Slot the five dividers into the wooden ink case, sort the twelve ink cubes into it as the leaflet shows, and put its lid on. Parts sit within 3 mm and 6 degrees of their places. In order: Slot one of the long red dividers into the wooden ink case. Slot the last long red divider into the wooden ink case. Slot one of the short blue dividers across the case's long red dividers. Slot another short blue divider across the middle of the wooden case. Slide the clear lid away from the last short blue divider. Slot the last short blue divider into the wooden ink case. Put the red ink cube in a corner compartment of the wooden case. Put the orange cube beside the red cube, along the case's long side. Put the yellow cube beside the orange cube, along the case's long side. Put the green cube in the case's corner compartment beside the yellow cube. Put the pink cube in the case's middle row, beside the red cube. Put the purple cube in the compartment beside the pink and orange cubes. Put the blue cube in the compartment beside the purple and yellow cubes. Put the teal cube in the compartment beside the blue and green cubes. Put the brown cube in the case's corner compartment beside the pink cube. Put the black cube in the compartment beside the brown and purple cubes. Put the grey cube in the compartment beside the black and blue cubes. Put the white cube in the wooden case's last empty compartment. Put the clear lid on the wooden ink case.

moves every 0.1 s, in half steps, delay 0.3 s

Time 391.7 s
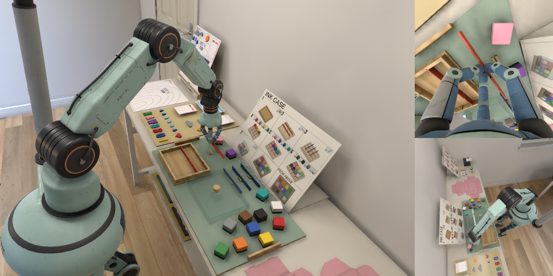C536 R506690512505600501583497445000t500492645i509504647m494502645e464563461

R402504439497500500500
R428516455497500500500
R457526473
R479522487
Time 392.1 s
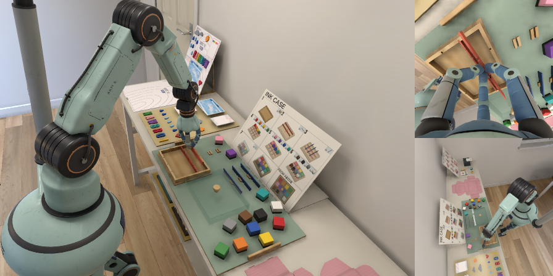C536 R483689498506600500583494445000t500492645i509504647m494502645e454552456

hold
R500500500499500502500
hold
R500500500
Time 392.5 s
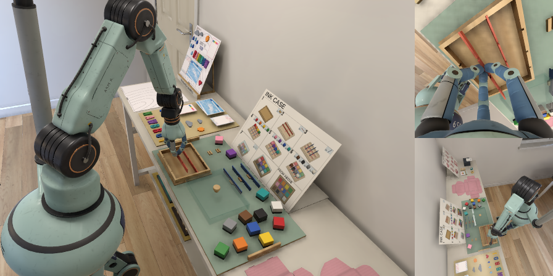C536 R475693493507600499583494445000t500492645i509504647m494502645e453552457

R498502499
R498504496500500494500
R500506494499500492500
R500504497
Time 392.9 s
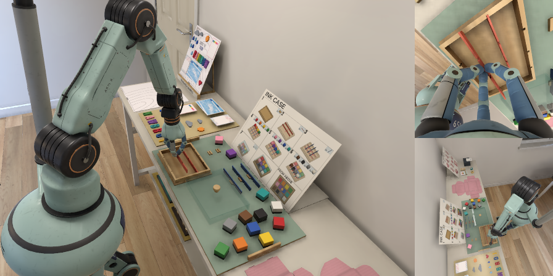C536 R475693493506600498583494445000t500492645i509504647m494502645e453552457

R500504500
R502504501
R504504501
R504502501
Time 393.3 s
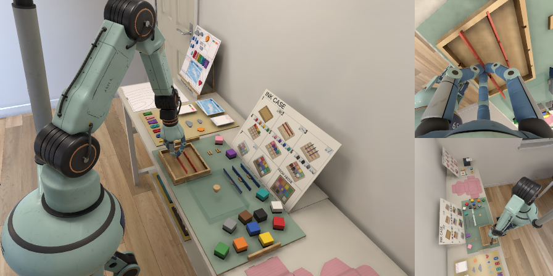C536 R475694492510600498583491445000t500492645i509504647m494502645e453553458

R504502501
R502504501503500500500
R500506500
R498506499503500500500
